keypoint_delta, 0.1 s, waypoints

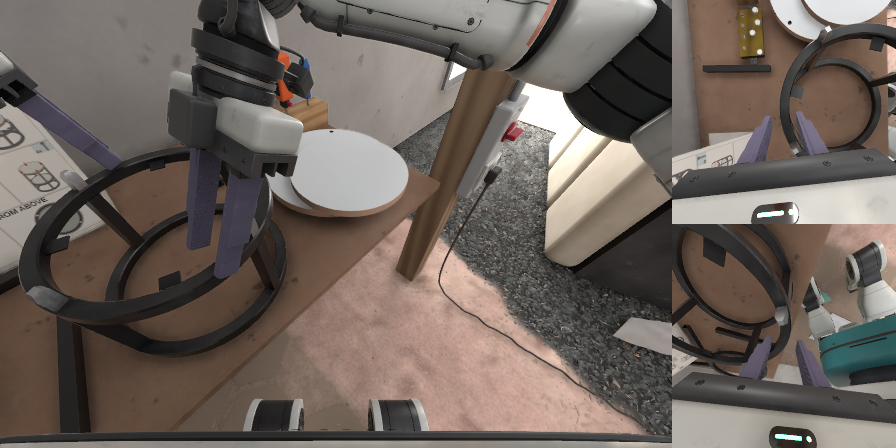R -139 238 161, -32 87 -38, 77 0 -64, 45. L -375 237 348, 17 97 20, 77 0 -64, 45. Base. Head 0 50. Camera 1045, 0 77 64, 100 0 0

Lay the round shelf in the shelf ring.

R500480501500500499500500499 L500480500 B500500500 E495499
